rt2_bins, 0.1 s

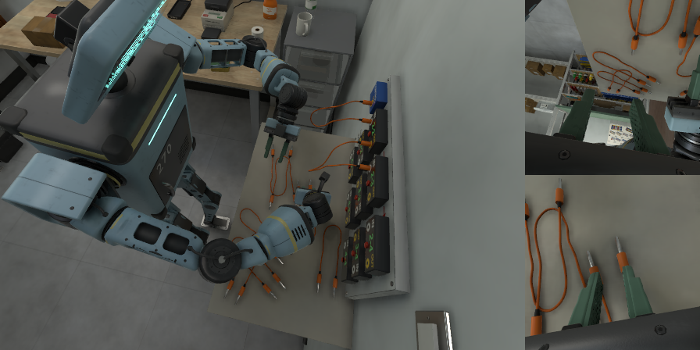R 531 51 57, -8 63 -77, 100 8 -4, 25. L 386 98 162, -13 -74 -66, 98 -18 0, 42. Base. Camera 449 -366 896, -10 46 -88, 98 22 0

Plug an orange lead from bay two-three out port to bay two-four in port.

0 129 128 126 128 126 132 198 128 128 128 128 128 128 158 128 128 128
